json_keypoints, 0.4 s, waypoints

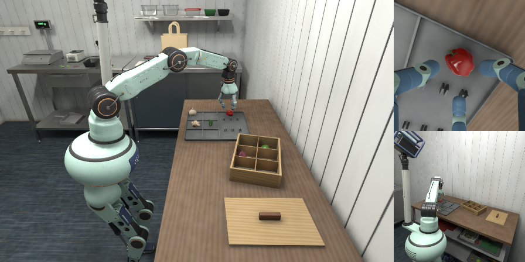R 582 381 72, 8 4 -100, 99 -10 7, 52, tips 0 -34 147, 30 17 147, -30 17 146. Base. Camera 405 -1005 673, -1 87 -49, 100 1 -1
{"arm": {"points": [573.4, 376.7, 191.7, 546.5, 384.6, 69.5, 618.3, 377.4, 74.7], "thumb": [0.0, -34.2, 146.6], "index": [29.8, 17.1, 146.6], "middle": [-29.6, 16.7, 146.3]}, "base": [0.0, 0.0, 0.000]}

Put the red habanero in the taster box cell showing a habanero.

{"arm": {"points": [576.3, 380.0, 151.9, 550.0, 387.8, 29.7, 620.7, 380.8, 34.8], "thumb": [0.0, -33.8, 146.5], "index": [29.4, 17.0, 146.5], "middle": [-29.8, 16.7, 146.2]}}
